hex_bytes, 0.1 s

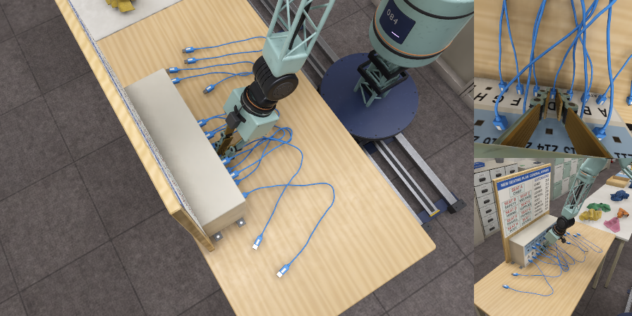R -68 1025 375, -41 88 -25, 51 0 -86, 15. Camera 1093, -2 94 33, 100 2 0

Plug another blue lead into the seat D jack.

81A8027F28057FD806DA7
